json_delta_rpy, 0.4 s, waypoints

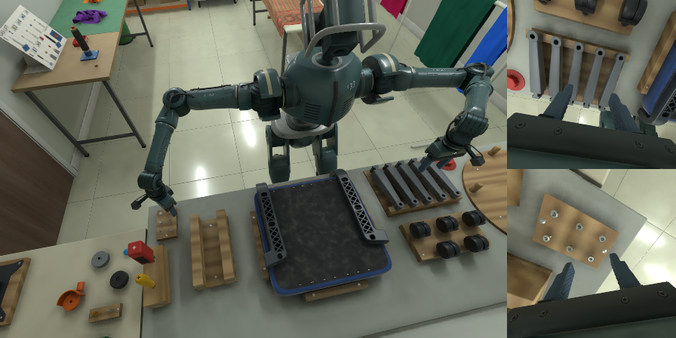R 254 -660 60, 0 0 -100, -76 -65 0, 60. L 365 326 222, 0 0 -100, 1 -100 0, 60. Base. Camera 766 -377 968, -57 8 -82, 18 98 -3

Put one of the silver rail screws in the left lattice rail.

{"right": {"position": {"x": 1.1, "y": 0.0, "z": -17.0}, "grip": 0.22}, "left": {"position": {"x": 0.1, "y": 0.0, "z": 0.1}}, "base": {"forward": 0.0, "left": -0.1, "turn_left": 0.0}}
